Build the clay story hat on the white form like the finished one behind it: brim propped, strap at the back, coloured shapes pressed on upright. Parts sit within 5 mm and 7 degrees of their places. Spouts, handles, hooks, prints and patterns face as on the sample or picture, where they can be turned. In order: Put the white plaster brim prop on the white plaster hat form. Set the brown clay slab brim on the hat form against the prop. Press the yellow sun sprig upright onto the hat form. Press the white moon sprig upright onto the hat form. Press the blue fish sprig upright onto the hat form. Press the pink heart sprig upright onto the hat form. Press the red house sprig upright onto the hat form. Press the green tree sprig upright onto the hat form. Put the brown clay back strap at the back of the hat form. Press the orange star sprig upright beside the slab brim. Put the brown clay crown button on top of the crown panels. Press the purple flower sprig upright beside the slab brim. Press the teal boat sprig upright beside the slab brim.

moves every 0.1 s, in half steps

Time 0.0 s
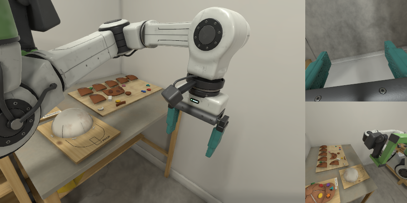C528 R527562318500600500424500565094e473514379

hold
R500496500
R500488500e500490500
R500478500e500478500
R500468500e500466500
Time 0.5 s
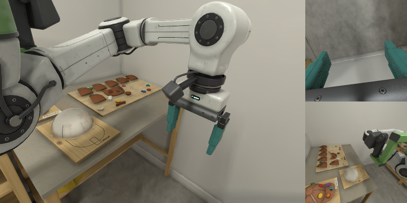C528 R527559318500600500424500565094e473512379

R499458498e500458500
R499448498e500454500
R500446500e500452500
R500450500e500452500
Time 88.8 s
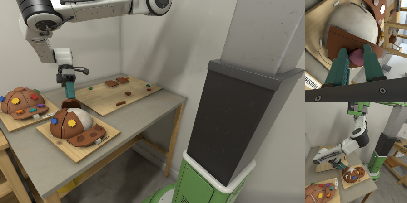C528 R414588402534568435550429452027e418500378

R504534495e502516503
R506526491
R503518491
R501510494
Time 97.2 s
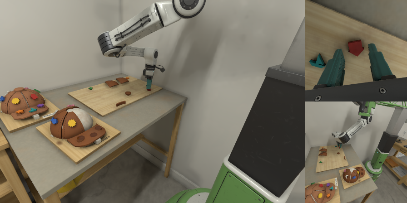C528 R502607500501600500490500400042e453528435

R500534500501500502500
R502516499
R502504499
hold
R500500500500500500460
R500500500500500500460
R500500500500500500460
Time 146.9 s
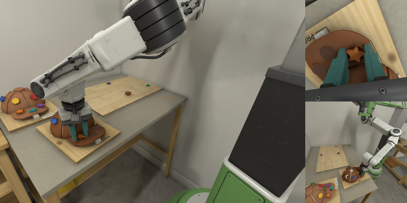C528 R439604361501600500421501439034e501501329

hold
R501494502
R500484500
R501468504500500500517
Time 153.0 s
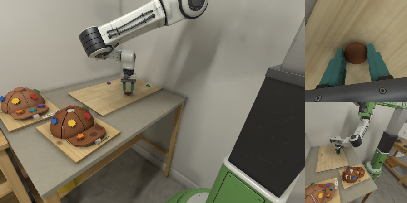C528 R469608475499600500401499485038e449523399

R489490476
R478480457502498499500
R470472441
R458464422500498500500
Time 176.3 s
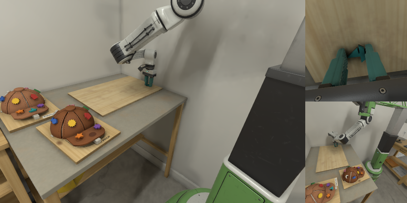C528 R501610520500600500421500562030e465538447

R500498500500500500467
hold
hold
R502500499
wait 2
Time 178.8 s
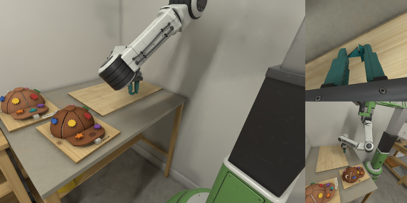C528 R479598454500600500417500444028e476540368

R465486394498434501500
R466486395499432498500
R464486396499432498500
R464486396500434500500
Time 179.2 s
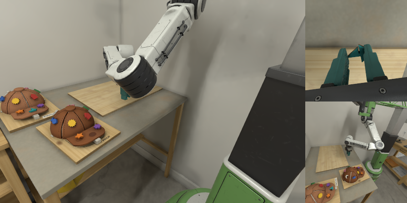C528 R471594429501600500459501409028e493535349

R463488395498434501500
R465490394500434500500
R466490395500434500500
R465490394500434500500
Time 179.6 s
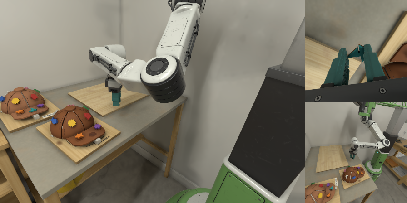C528 R464592410500600501500501400028e511532339

R464492396497434499500
R464496396497434499500
R464498396500434500500
R466500395500434500500
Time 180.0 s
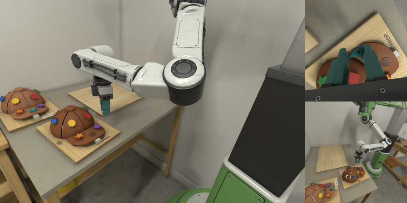C528 R457591388501600500547500412028e523531337

R468502406500440500500
R474504421498450501500
R480504446498464501500
R489504466498478501500
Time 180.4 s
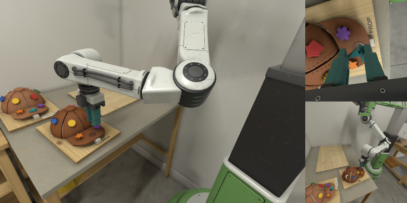C528 R451592369501600500578500437028e527533337

R494502484500490500500
hold
R500500500
hold
hold
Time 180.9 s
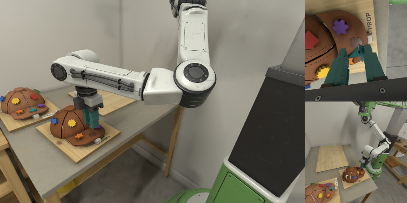C528 R450592366501600501582500443028e527533338

R497512499498504501500
R496524501498506501500
R496540501500508500500e496506505
R496546501500508500500e497510507
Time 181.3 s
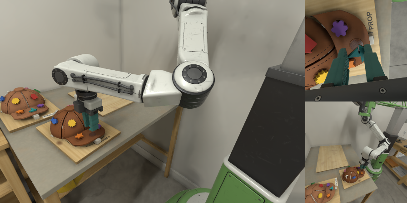C528 R449597366500600500580500440028e527534338

R497542499e500512507
R498532501
R500522500
R500518500
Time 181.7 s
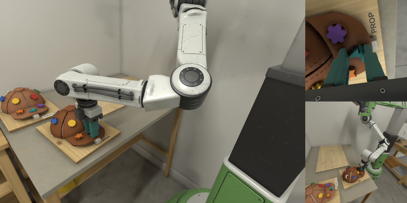C528 R449603366500600500579500438028e526536340

R500524500
R500526500
R500516500
R498504501
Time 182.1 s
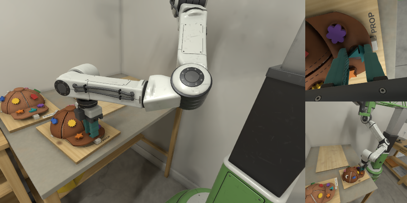C528 R449603366500600500579500438028e527536340

R500490500
R500480500
R500480500
hold
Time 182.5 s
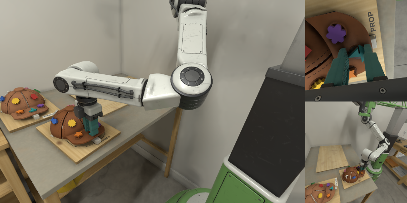C528 R449601366500600500579500438028e526535339

R500496500
hold
hold
hold
R498502504499494498500
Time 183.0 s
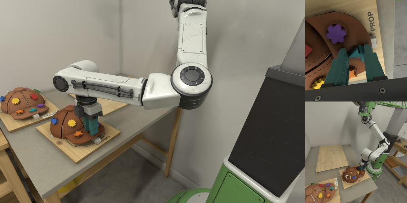C528 R449601366500600500579500439028e526535339

R496506505498488497500
R496510505497490499500
R499510503
R501510502500498500500
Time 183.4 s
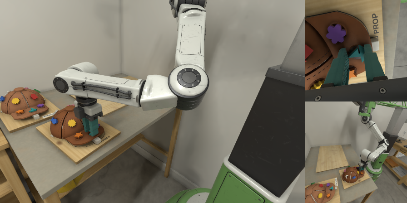C528 R448603367501600498582498443028e525537340

R500506500
hold
hold
R500502500500500500510
R500502500500500500507
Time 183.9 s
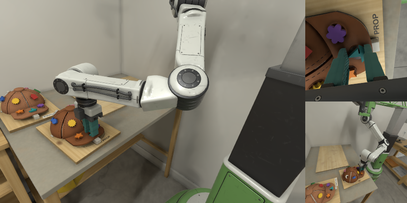C528 R448603367501600499583498444028e525537341

hold
hold
R500494500
R500484500
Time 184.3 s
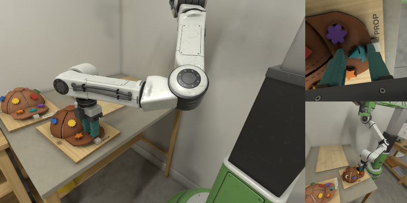C528 R448603367501600499583498444035e525537341

R502476492500500500540
R504472481500500500540
R507466459500500500540e513472479
R509458438500500500540
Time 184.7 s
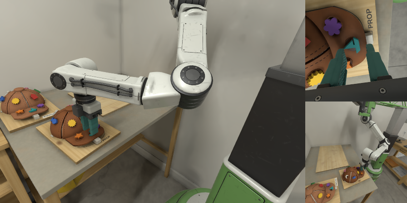C528 R449597363501600499583498444035e527534338

R511452420500500500540
R515452411501500502540
R516452405501500502540
R517454404501500502534
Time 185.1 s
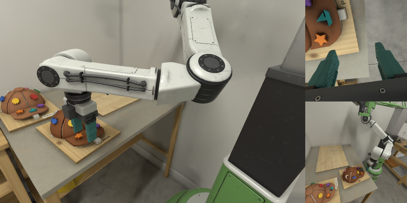C528 R451589347500600499583499444064e533526333

R516460410e524462482
R513470419e516466484
R510480436e511478491
R507490457e507488496
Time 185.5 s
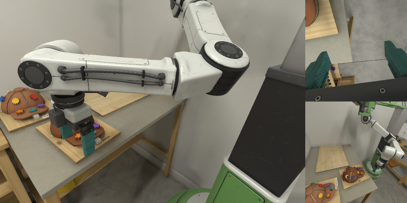C528 R454581329500600500583500444093e537520330

R503496476e505492497
R501498490
hold
hold
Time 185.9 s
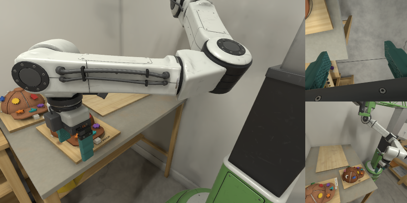C528 R455580324500600500583500444093e537518330

hold
hold
hold
hold
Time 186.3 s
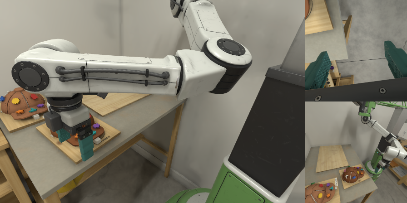C528 R455580324500600500583500444093e537518330

hold
hold
hold
hold
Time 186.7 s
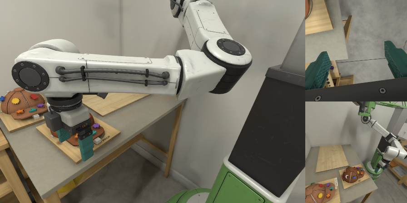C528 R455580324500600500583500444093e537518330

done
